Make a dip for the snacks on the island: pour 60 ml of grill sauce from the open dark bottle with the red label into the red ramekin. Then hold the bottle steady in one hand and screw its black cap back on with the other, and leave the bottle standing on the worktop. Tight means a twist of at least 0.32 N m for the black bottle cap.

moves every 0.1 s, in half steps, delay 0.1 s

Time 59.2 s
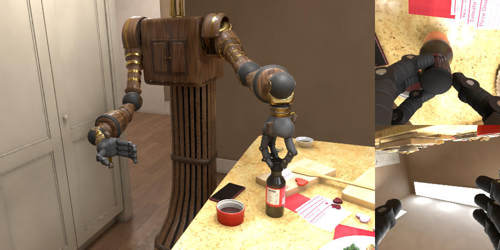C516 R436611526557509419582499558089t500446645i523553647m500553647r477553647e427588654 L566600489500600500563500422035t500525645i523487647m500472646r477493646e557546574

Lt500504500i500496500m500496500r500493500
Lt500513500i500484499m500487500r500476500
Lt500511500i500482499m500484500r500474500
Lt500507500i500480499m500485500r500475500
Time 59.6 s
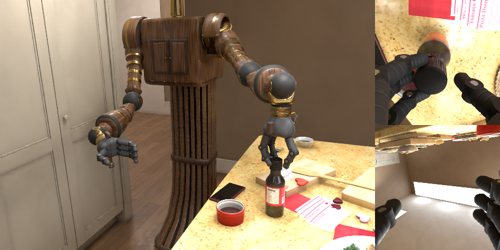C516 R437611526557509419582500558089t500446645i523553647m500553647r477553647e427589654 L566600489500600500563500422052t500532645i523477647m500463646r477481646e558547575

Li500485499m500494500r500482499
L498498500t500505500i500492500r500491500
L498494500t500505500m500502500r500497501
L502486500498500500500t500505500m500504500
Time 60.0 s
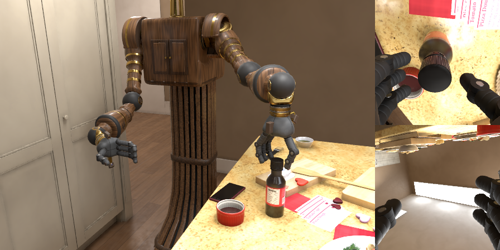C516 R436611526557509419582500558089t500446645i523553647m500553647r477553647e427589654 L566600489500600500563500422067t500538645i523460646m500454646r477459646e557546574

L502472502496500498500m500506500
L502460504490500497500r500501500
L502452504482500498500
L500446504474500496500
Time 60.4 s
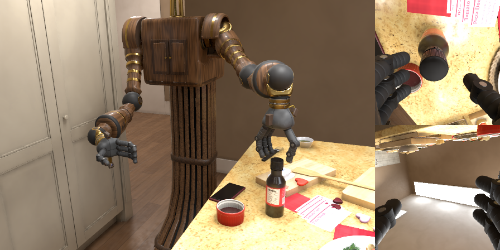C516 R436611526557509419582499558089t500446645i523553647m500553647r477553647e427589654 L566593489502600494563494422065t500541645i523460646m500459646r477460647e560549576

L501446506469500495500
L499450506470500497500
L500460504476500498500
L500472502482500498500
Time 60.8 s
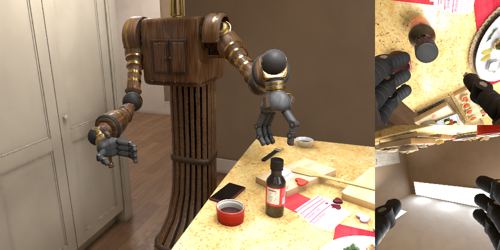C516 R436611526557509419582500558089t500446645i523553647m500553647r477553647e427589654 L566582489505596472562475426064t500541645i523460646m500459647r477460647e570557584

L498486500490500499500
hold
hold
R500498502 L500498502
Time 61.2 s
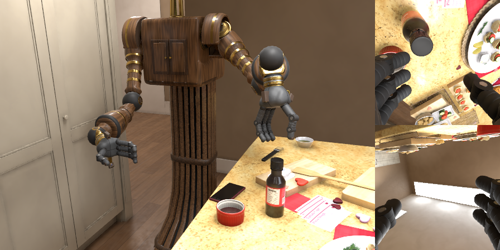C516 R436611526557509419582499558089t500446645i523553647m500553647r477553647e427589654 L565580489506594466562470427064t500541645i523460646m500459647r477460647e574559587

hold
L500498502
L502500500
hold
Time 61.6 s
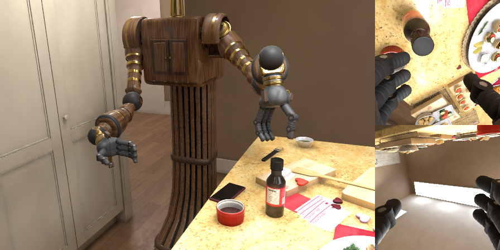C516 R436611527557509419582500558089t500446645i523553647m500553647r477553647e427588655 L565579489506594466562470427064t500541645i523460646m500459647r477460647e574558587

hold
hold
hold
hold
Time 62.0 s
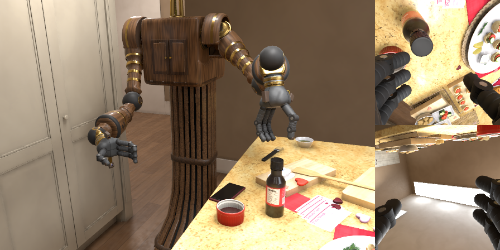C516 R436611526557509419582500558089t500446645i523553647m500553647r477553647e427588654 L566580489506594466562470428064t500541645i523460646m500459647r477460647e574558587

hold
hold
hold
hold
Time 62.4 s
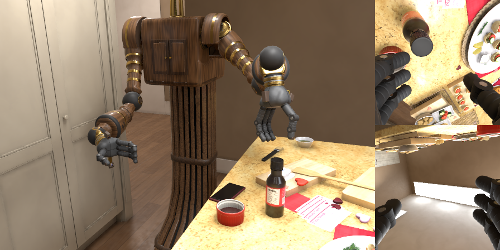C516 R436611526557509419582499558089t500446645i523553647m500553647r477553647e427588654 L566580489506594466562470428064t500541645i523460646m500459647r477460647e574558587

hold
hold
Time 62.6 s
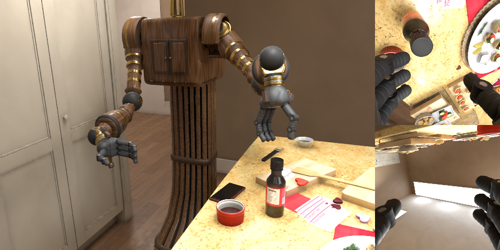C516 R436611526558509419582500558089t500446645i523553647m500553647r477553647e427588654 L566580489506594466562470428064t500541645i523460646m500459647r477460647e574558587

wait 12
R500498504 L500498502
hold
hold
R496500500 L496500498
R496500500 L496500498
done
